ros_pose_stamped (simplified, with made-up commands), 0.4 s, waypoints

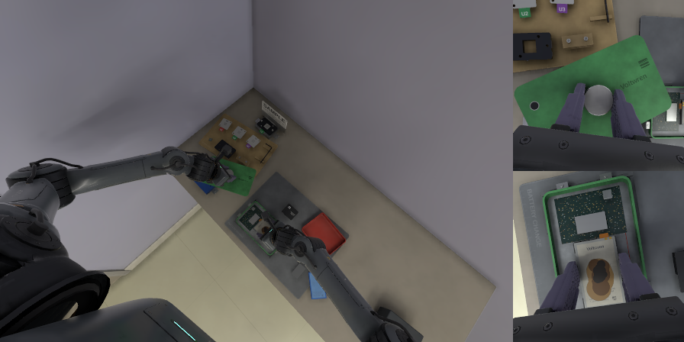R 330 73 26, 7 41 -91, 99 -16 1, 54. L 410 304 123, 39 -12 -91, -30 -95 -1, 37. Base. Camera 206 32 984, 30 21 -93, 57 -82 0
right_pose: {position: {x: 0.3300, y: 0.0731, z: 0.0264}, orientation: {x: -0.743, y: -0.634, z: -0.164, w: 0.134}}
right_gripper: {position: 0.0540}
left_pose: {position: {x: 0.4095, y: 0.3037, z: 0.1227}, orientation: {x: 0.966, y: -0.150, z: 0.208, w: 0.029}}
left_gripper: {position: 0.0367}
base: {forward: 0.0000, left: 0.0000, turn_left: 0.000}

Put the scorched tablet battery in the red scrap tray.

right_pose: {position: {x: 0.3278, y: 0.0736, z: 0.0210}, orientation: {x: -0.740, y: -0.638, z: -0.182, w: 0.113}}
right_gripper: {position: 0.0421}
left_pose: {position: {x: 0.4089, y: 0.3042, z: 0.1230}, orientation: {x: 0.966, y: -0.150, z: 0.208, w: 0.029}}
left_gripper: {position: 0.0268}
